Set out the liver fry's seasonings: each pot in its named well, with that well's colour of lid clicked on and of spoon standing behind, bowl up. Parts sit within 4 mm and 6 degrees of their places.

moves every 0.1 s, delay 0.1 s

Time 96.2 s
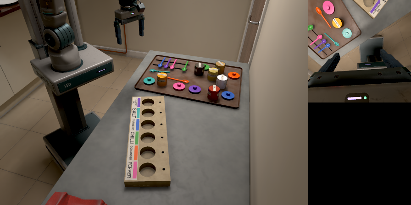C539 R474609490501600500426500432110e394523518

hold
B504500506
B513500521
R501500500 B524501541
B531502555
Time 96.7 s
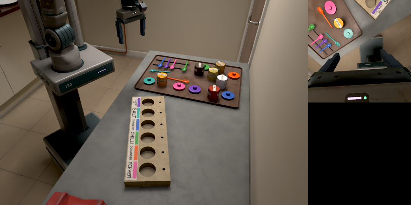C539 R479608491501600500430500429110e398523516

B532502555
R500500501 B525501541
B513500520
hold
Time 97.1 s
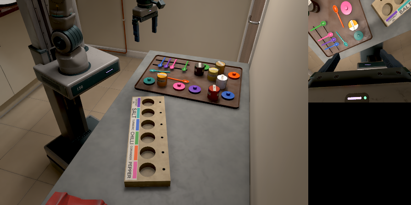C539 R491609498501600500439500421110e407523512

R498499500
hold
hold
hold
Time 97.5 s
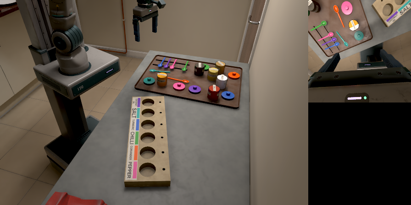C539 R490609498501600500439500421110e407523512

hold
R505500501500500500460
R513501503500500500460
R527510507499499499471
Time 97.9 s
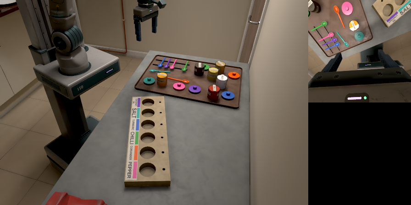C539 R492608498501600500439500421083e408523512

R540520510498497497500
R550527512497495495500
R553530513496494494500
R554532513496493493500
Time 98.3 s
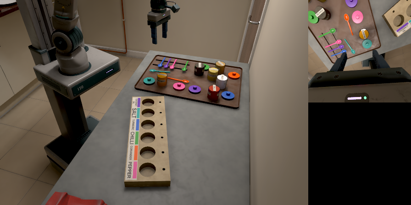C539 R508617502505600497443500418069e421526509

R554533513495493492500
R555533513495492492500
R554532513496492491500
R554533513496493492500
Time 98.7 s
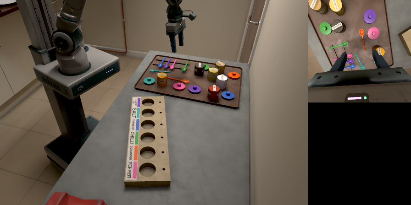C539 R533631508517598491453500412069e444536508

R553533513496493492500
R552534513497494493500
R547532511498495494500
R533526507499497496500
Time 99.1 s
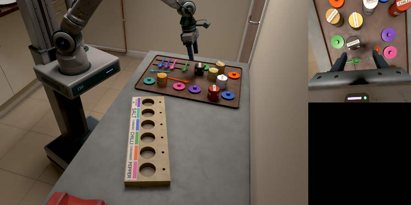C539 R554645513526596489460500408069e461548511

R520518504499498497500
R509508501
R503503500
hold
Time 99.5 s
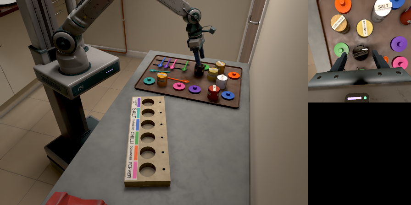C539 R559650514528595489462500408069e465553512

hold
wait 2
R501507499
R502515499
R502521499
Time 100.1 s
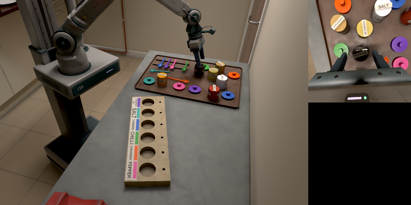C539 R559653514529595489462500408069e466554512

R501521499
R499516499
R499511500
hold
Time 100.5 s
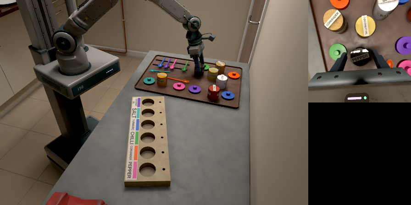C539 R559659514529595489462500408069e469556512

hold
hold
R500500499500500500460
R500500500500500500460
R500500500500500500460
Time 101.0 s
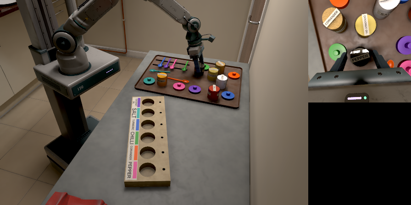C539 R559660514529595488462500408051e469557512

R500500500500500500490
R500500500500500500490
R500500500500500500490
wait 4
R499491498
R497483493
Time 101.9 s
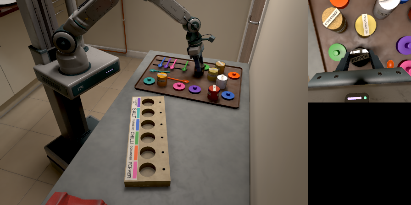C539 R559659514528595488462500408050e469556512

R490476476
R481478458
R476483444
R474489440
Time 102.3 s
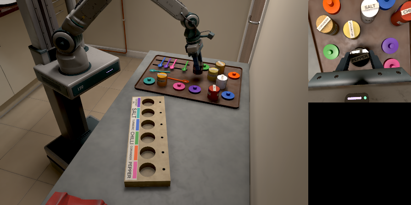C539 R553651499529595488462500408050e461549504

R474494439
R473497438
R472498437
R473498438
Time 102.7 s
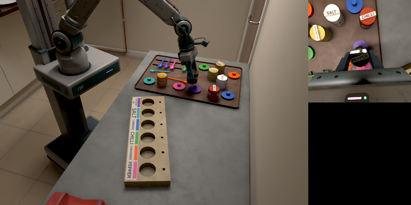C539 R542649474529595488462500408050e453545492

R473499438
R474499438
R473499439
R473498438
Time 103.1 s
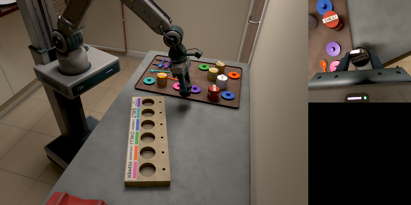C539 R531649449529595488462500408050e445544479

R473498439
R473499438
R474499438e481510466
R474499438
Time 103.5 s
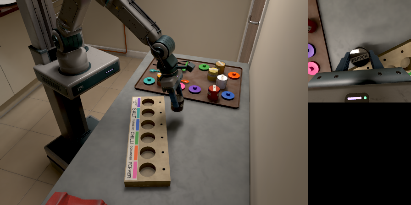C539 R521649427528595488462500408050e440546470

R474498438
R473498439
R473499438
R473499438
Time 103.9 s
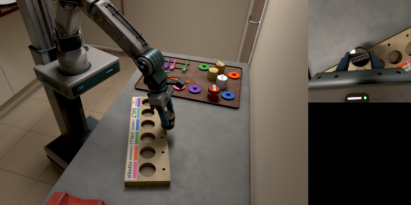C539 R510648401528595488462500408050e432551457

R474500438
R474500439
R475501440
R476503445
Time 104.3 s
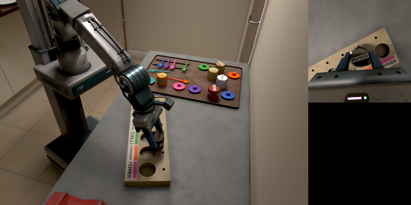C539 R498648373528595488462500408050e426563442

R482506458
R489507474
R495504488
hold
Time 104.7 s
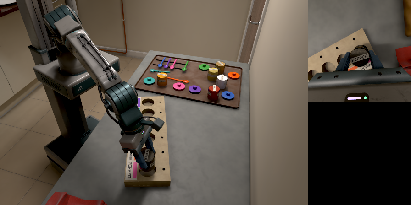C539 R492651361528595488462500408050e425572436

hold
hold
R502501501
R503504500
R503509500
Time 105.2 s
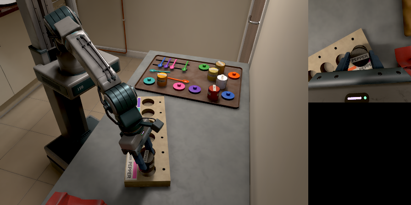C539 R493651361528595488462499408050e425572436

R501513500
R500515501
R500514500
R500510500
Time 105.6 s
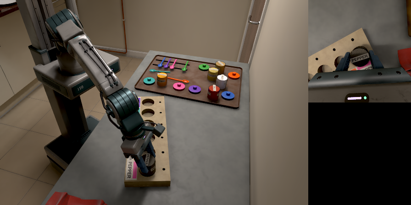C539 R493656361528595488462499408050e426574435

R500506500
hold
hold
hold
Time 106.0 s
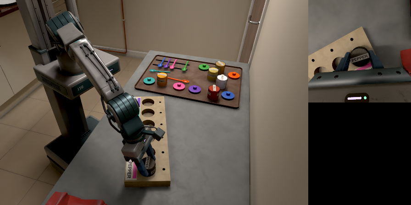C539 R493659361528595488462499408050e426576435

R500500500500500500510
R500500500500500500509
hold
hold
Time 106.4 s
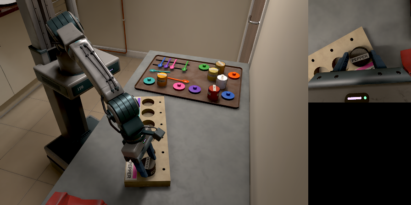C539 R493659361528595488462499408059e426576435

R500498501
R500491501
R500481501
R502467504
R507459512500500500510
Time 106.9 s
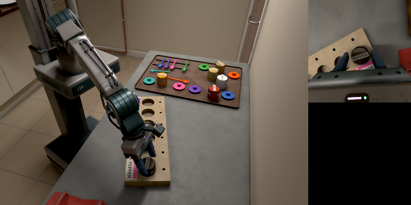C539 R493652361528595488462499408059e426572436

R518468530500498499500
R527484547
R533497556500497500500
R534500558500496500500e510478522
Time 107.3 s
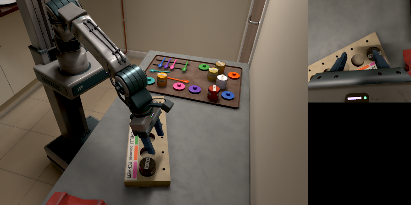C539 R503643377529595488464499407069e428561445

R534502559500495499500
R534502559500496499500
R535502559500496499500
R535502559500495499500
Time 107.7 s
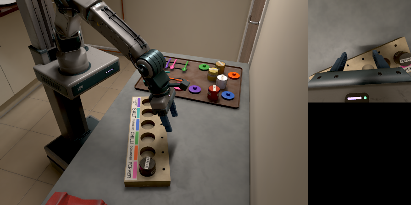C539 R518644401531594489470499405069e434554454

R534503558500494499500
R534502559500494499500
R535502559500495499500
R534502558500495499500
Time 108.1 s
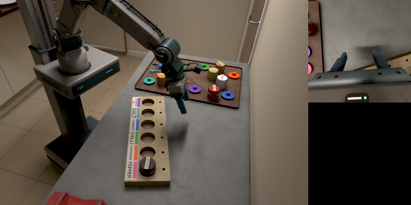C539 R532645425533594492477500403069e441551464

R534502558500495499500
R534502558500494499500
R534502559500494499500
R534502558500494498500
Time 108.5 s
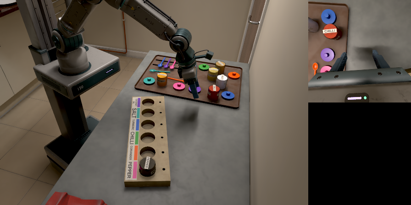C539 R546646449535594494485500401069e450551473

R535502558500495498500
R535502558500495499500
R535502559500495499500
R534502558500495499500e524514523
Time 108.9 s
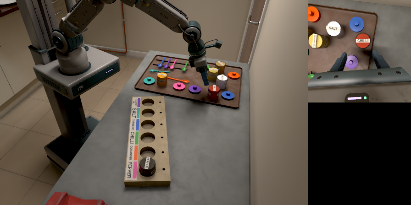C539 R560647473537593497492500400069e460554484

R534502558500495498500
R534503558500495499500
R535502558500496499500
R534502558500497499500
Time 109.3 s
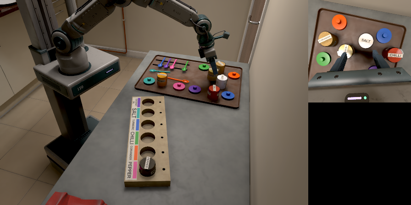C539 R574648497538592499498500400069e470562494

R533503556500497498500
R529504550500497499500
R520507534
R511509518500499499500
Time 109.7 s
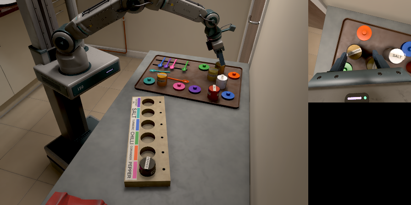C539 R586650517539592501502500400069e479572506

R504507506
hold
hold
hold
hold
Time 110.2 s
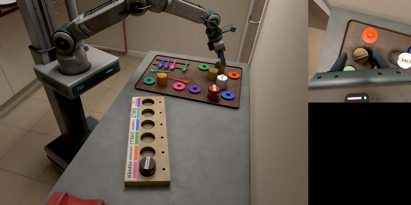C539 R587651518540592501502500400069e480574507

hold
R501506500
R502513500
R502518500
R500518499
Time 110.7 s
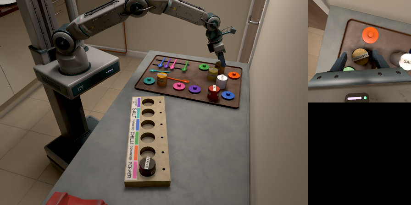C539 R588656518540592501502500400069e481576507

R499514499
R500509499
R500504500
hold
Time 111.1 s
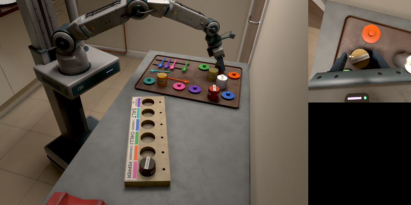C539 R588660518540592501502500400069e482578507

hold
R500499500500500500460
R500500500500500500460
R500500500500500500460
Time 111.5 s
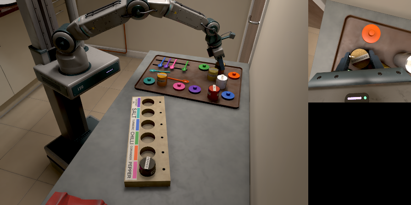C539 R588660518540592501502500400050e482578507

R499500500500500500490
R499500500500500500490
R500500500500500500490
hold
hold
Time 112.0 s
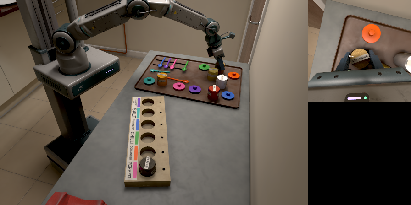C539 R588660518540592501502500400050e482578507

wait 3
R500490500
R499479499
R497459495500501500500
R493446489500503500500
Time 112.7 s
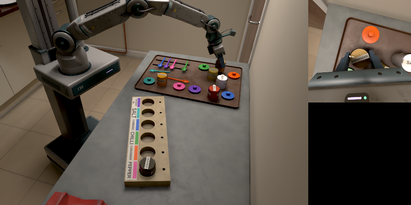C539 R587652517540592501502500400050e480574507

R485444477500505500500
R476454464500506500500
R468470451500507500500
R464484445500508501500
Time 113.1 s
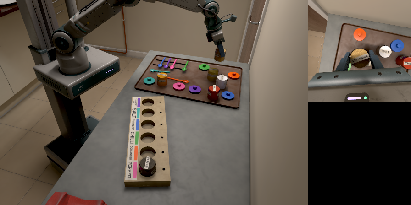C539 R581635507540592498495500400050e473563504

R462496443500509501500
R462502443500509500500e471477475
R461505443500510500500
R461506443500510500500
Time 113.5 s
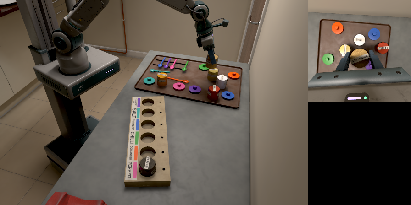C539 R565633484539592493483500401050e461551494

R462507444500511500500
R462508443500511501500
R462507443500511501500
R462507443500511500500
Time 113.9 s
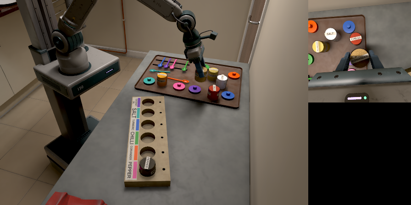C539 R548637458537592487466500406050e449544485

R462507443500511500500
R462507443500511500500
R462507443500511500500
R462507443500511500500
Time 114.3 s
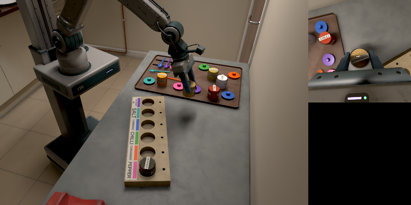C539 R534639438535592482454500411050e444543480

R462507444500511500500
R462507444500510500500
R462507444500510500500
R462507443500509500500
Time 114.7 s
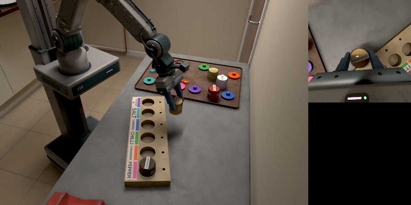C539 R516643412532592477440501420050e436544470

R463508443499508500500
R463509444499508500500
R464510445500507500500
R466510449500506500500
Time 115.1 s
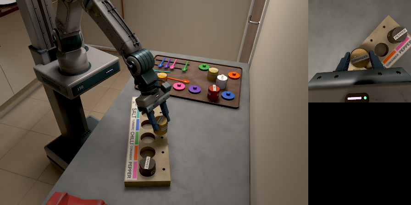C539 R501647389529592473431500427050e431549459

R474511462
R484510477499502500500
R493506490
hold
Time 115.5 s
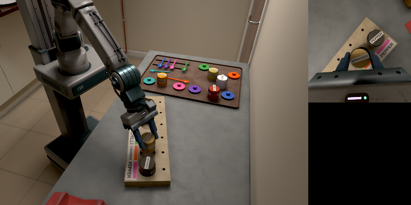C539 R493651378528592471429500430050e428553453

hold
hold
R501501500
R500504499
R500509500
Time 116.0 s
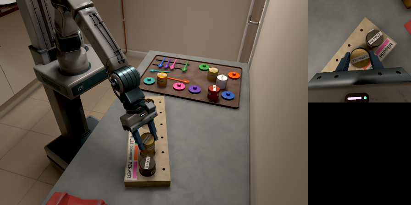C539 R493651377528592471429500430050e429553452

R500513500
R500515501
R500515501
R500511501
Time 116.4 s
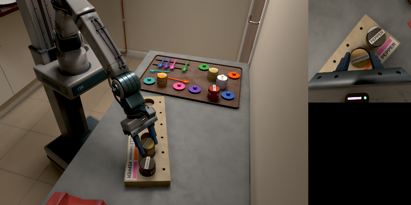C539 R493657377528592471429500430050e430555451

R500507500501500500500
hold
hold
hold
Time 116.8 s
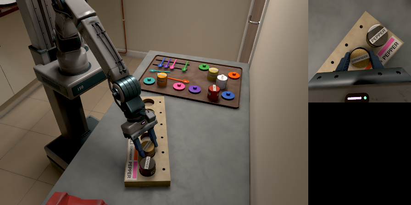C539 R493659377528592472429500430050e430557450

R500499501500500500510
R500499501500500500509
R500498500
R500491500
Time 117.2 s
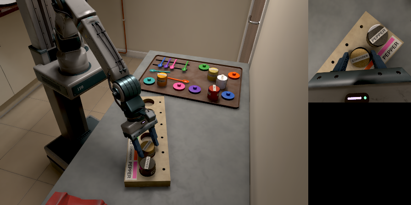C539 R493659377528592472429500430059e430556450

R500478500
R501458501e489484510
R503445504500500500510
R514451516500499501500
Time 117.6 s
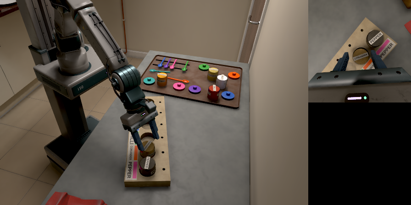C539 R494644378528592472429500430061e426551454

R527468532501497502500
R540489545502496502500
R543502550503495502500
R545509553503494503500
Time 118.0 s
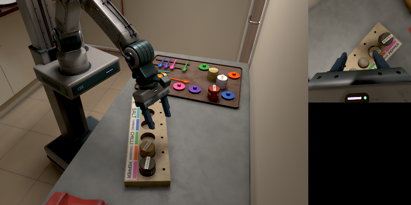C539 R508637394527593475432500426069e432547463

R546510553503494503500
R546510554503494503500
R546510553503494503500
R546509553502493504500
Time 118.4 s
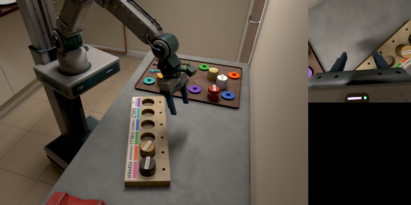C539 R527641416525595481439500421069e444549469

R546509553502493504500
R546509554502494503500
R545509554503494503500
R545509554502494503500
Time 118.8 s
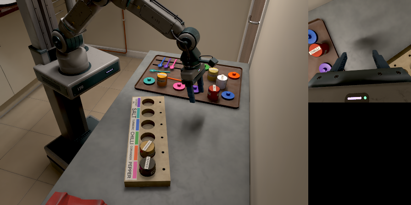C539 R545644437521597486446500416069e457556476

R545509552502495503500
R544510551501495503500
R540510546501496502500
R528512533
